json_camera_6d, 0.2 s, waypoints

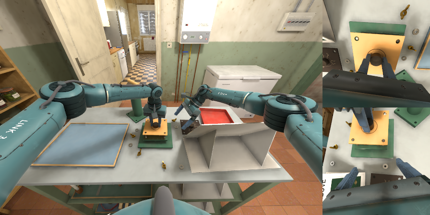R 110 73 630, -55 74 39, -24 -58 78, 110. L -31 94 604, 0 81 58, -98 -11 15, 33. Base. Camera 525, 0 -80 -59
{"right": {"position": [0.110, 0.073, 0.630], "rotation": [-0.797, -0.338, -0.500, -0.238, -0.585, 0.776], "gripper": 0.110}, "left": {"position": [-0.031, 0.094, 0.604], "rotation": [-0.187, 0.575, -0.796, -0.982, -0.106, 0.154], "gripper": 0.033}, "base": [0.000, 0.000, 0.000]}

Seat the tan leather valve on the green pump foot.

{"right": {"position": [0.111, 0.073, 0.630], "rotation": [-0.797, -0.338, -0.500, -0.238, -0.585, 0.775], "gripper": 0.110}, "left": {"position": [-0.033, 0.095, 0.605], "rotation": [-0.188, 0.576, -0.796, -0.982, -0.106, 0.155], "gripper": 0.024}, "base": [0.000, 0.000, 0.000]}
